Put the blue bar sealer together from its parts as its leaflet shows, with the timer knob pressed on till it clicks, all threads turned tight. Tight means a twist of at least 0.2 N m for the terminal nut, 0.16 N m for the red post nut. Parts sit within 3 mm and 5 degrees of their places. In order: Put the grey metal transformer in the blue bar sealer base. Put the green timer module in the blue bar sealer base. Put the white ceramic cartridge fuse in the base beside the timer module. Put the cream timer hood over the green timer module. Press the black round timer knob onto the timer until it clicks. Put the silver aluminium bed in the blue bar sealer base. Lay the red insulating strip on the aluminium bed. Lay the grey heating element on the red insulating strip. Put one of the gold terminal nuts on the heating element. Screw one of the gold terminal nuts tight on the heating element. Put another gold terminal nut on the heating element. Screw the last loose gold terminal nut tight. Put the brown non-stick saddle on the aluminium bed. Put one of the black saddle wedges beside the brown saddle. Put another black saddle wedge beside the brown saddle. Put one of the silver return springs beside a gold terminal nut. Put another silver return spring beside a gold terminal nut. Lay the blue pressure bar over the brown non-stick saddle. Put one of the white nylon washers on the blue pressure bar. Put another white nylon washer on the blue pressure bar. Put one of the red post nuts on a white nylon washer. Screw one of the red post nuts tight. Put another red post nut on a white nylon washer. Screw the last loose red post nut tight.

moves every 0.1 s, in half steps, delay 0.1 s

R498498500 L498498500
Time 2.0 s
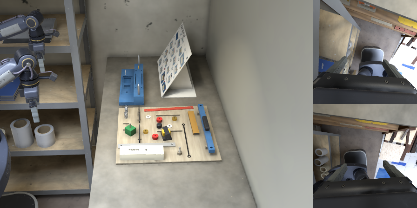C534 R382720553500600500525500403110e319693519 L362723656500600500524500403110e290694663

R498496500 L498496500
R498490500e500490500 L498490500e500490500
R498480500e500478500 L498480498e500478500
R498468500e500468500 L498468498e500468500
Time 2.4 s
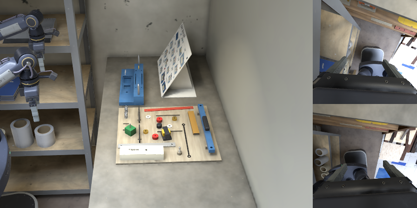C534 R382718553500600500525500403110e319693519 L362722656500600500524500403110e290693663

R498460498e500462500 L498460500e500462500
R498454498e502458502 L498452500e502458500
R498446500e504456504 L498446500e506458498
R496450500e504458502 L498450500e504458498
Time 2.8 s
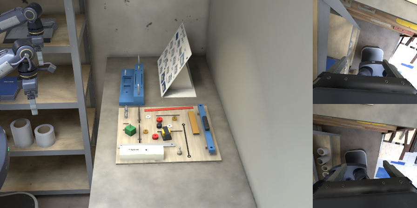C534 R382709553500600500525500403110e319685519 L362713656500600500524500403110e290685663

R498456500e500458500 L498456500e500458500
R498454500e500456500 L498454500e500456500
R498452500e502456502 L498454500e500456500
R498458500e500458500 L496458498e500458500
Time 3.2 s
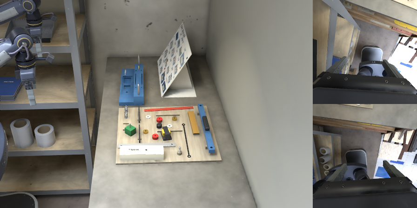C534 R382699553500600500525500403110e320676520 L363703656500600500524500403110e291676663

R498458500e500458500 L496458498e500458500
R496454500e500456500 L498454500e500458500
R496458498e500458500 L498458500e500458500
R498456498e500458500 L498456500e502458500
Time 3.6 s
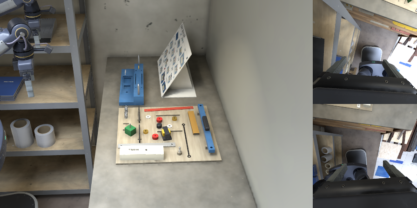C534 R382690553500600500525500403110e320667520 L362693656500600500524500403110e291667663

R498458500e500458500 L498458500e500458500
R498458500e500458500 L498458500e500458500
R498456500e500458500 L498456500e500458500
R498456500e500458500 L496456500e500458500
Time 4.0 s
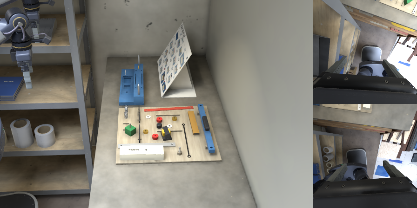C534 R382681553500600500525500403110e320658520 L362685656500600500524500403110e291658663

R498456500e500458500 L498458500e500458500
R496458500e500458500 L498458498e500458500
R496458498e500458500 L498458498e500458500
R498456498e500456500 L498454500e500456500
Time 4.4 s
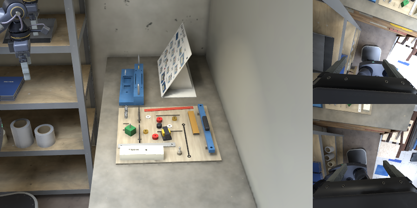C534 R382672553500600500524500403110e320649520 L362676656500600500524500403110e291649663

R498456500e500456500 L496456500e500456500
R498458500e500458500 L496458500e500458500
R498462500e498458498 L498462500e498458502
R498472500e496462496 L498472500e496462502
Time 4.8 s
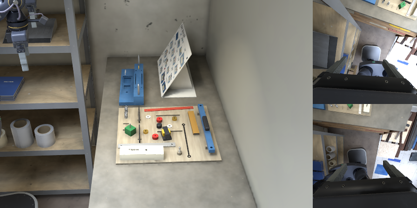C534 R382663553500600500525500403110e320639520 L362667656500600500524500403110e291639663

R498482500e498476498 L498484500e496474500
L498492498e500492500
hold
hold
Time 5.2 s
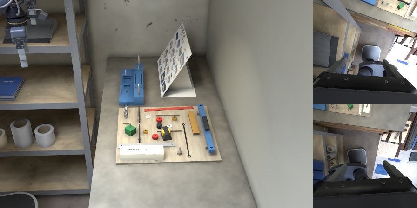C534 R382660553500600500525500403110e319634519 L362664656500600500524500403110e290634663

hold
L496498500
B503499497
B511498489
B522495479
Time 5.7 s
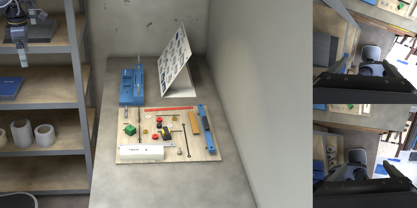C534 R382660553500600500524500403110e319634519 L363664656500600500524500403110e291634663

B532492468
B542490458
B550488450
B556485444
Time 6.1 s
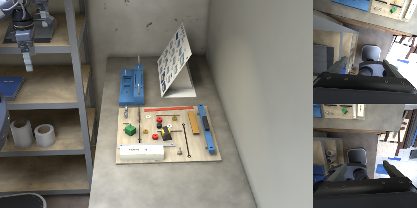C534 R391660543500600500516500401110e326634516 L381664648500600500515500401110e311634662

B561483439
B565483435
B565483435
B565482434
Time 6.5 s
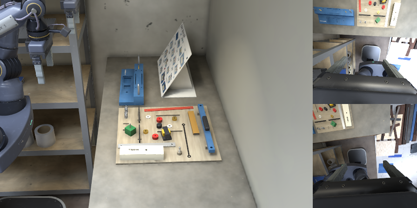C534 R409660522500600500498500400110e339634506 L417664627500600500498500400110e350634653

B562483437
B558485442
B553486447
B544489456
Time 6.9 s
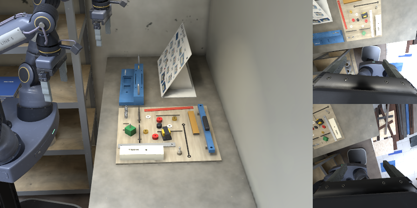C534 R422660497500600500479500402110e351634494 L450664598500600500479500402110e388634637

B536491465
R492496505 B526494474
B515497485
hold
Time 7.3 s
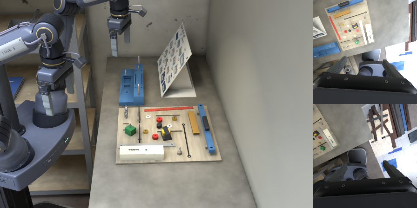C534 R428661481500600500469500405110e356634486 L467664578500600500469500405110e409634624

hold
hold
hold
hold
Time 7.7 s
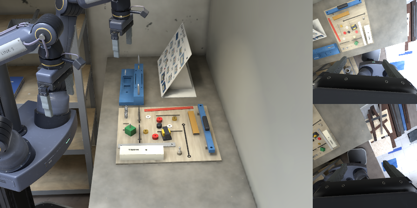C534 R428660480500600500468500405110e357634486 L467663577500600500468500405110e411634623

L505524510500498500500
R496498502 L510552521500496500500
L516584533500488500500
L523606538500480500500
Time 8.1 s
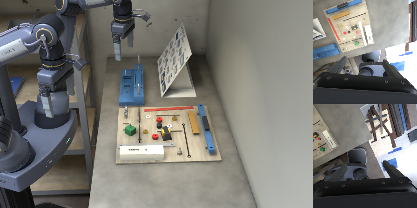C534 R428660480500600500468500405110e357634486 L469669578500600500469500405110e410634624

L527620540500478500500
L527622542500476500500
L527622542500476498500
L523612540498478498500
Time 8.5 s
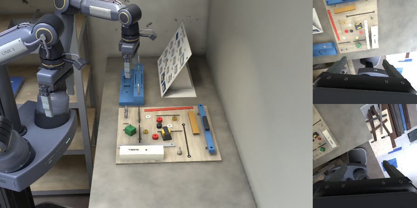C534 R428660480500600500468500405110e357634486 L475694587499600501484500401110e409634628

L516590529498486498500
L509560517500492500500
L503530508
hold
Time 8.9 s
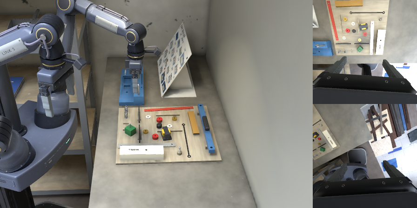C534 R428660480500600500468500405110e357634486 L479713593499600500495500400110e411635628

hold
L498498500
hold
hold
hold
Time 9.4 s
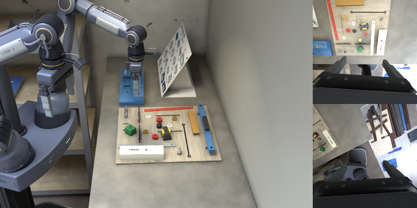C534 R428660480500600500468500405110e357634486 L479715593499600500496500400110e412635628

L496498500
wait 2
L498498500
hold
L506508502500500500462
L518528503
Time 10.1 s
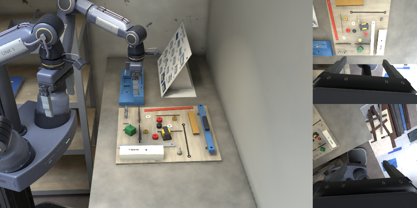C534 R428660480500600500468500405110e357634486 L479715593500600500496500400110e412635628

L534554503500494498500
L548578504500488498500
L558594504500486500500
L567602505500484500500
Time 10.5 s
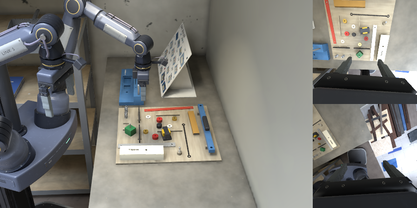C534 R428660480500600500468500405110e357634486 L487728594500600500501500400073e420637624

L569604505500482498500
L567602507500482498500
L563600507500482498500
L561598506500484498500
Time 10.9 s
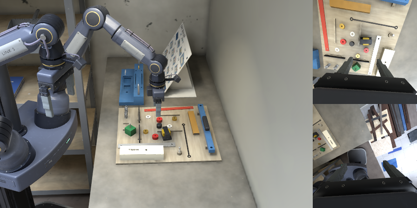C534 R428660480500600500468500405110e357634486 L502750595499600500514500401072e438647617

L548582502500488498500
L528564502
L510538501
L502514502
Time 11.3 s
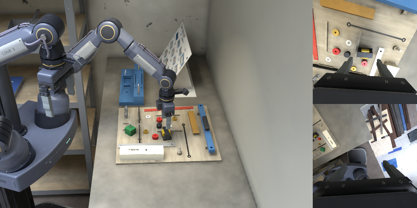C534 R428660480500600500468500405110e357634486 L511766596499600500521500402072e451658613

hold
L498498500
hold
L498510500
L500530500
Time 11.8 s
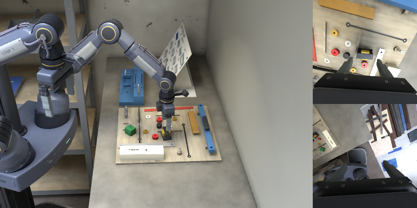C534 R428660480500600500468500405110e357634486 L511767596500600500520500402072e452659613

L500542500
L498540500
L498536500
L498532500
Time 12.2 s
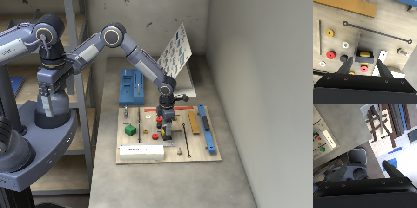C534 R428660480500600500468500405110e357634486 L511775596500600500520500402072e455663612

L498522500
L498510500
hold
hold
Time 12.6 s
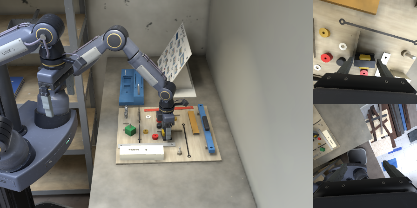C534 R428660480500600500468500405110e357634486 L511780596500600500520500402072e457666611

L498498500500500500479
hold
hold
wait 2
L498500500
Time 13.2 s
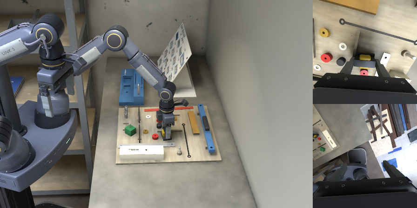C534 R428660480500600500468500405110e357634486 L511780596500600500520500402060e457666611

hold
hold
L498474502
L497448510
L493428535
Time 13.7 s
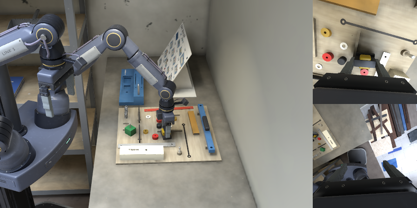C534 R428660480500600500468500405110e357634486 L511777596500600500520500402060e457665611

L485426563500502500500
L479444594500504500500
L476466616500504500500
L471482624500504500500
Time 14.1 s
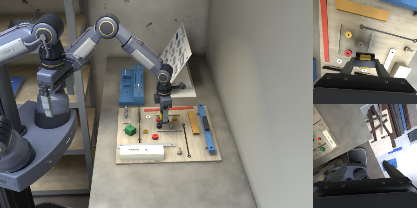C534 R428660480500600500468500405110e357634486 L507765611500600500518500402060e449657619

L469484627500506500500
L467484627500506500500
L465486623500504500500
L461486623500504500500
